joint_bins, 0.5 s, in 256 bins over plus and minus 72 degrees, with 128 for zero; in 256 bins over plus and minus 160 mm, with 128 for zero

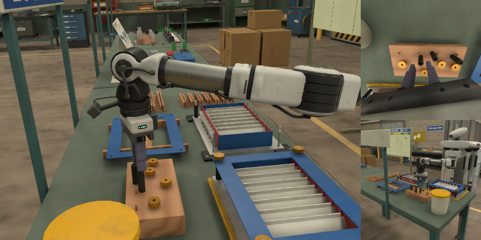R joints -27 101 90 50 81 97 -37, 911 26 127, 0 0 -100, 24 -97 0, 27. Torso joints 688. Base. Camera 897 719 488, -11 -93 -36, -99 13 -3

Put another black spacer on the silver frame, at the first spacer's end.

126 124 130 132 130 123 126 64 128 128 128 128
